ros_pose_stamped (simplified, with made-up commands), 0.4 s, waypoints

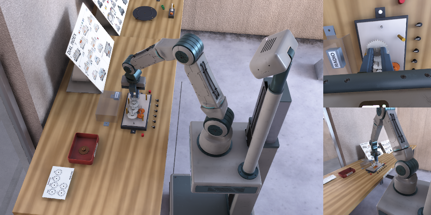R 443 -233 76, -1 -9 -100, -100 8 1, 14. Base. Camera 309 1080 1489, 0 -66 -75, -100 -2 2
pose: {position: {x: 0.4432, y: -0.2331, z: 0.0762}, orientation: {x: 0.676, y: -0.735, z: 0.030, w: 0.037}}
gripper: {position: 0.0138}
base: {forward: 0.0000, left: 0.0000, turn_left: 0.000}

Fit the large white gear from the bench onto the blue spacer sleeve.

pose: {position: {x: 0.4432, y: -0.2331, z: 0.0661}, orientation: {x: 0.676, y: -0.735, z: 0.030, w: 0.037}}
gripper: {position: 0.0000}
base: {forward: 0.0001, left: 0.0000, turn_left: -0.001}
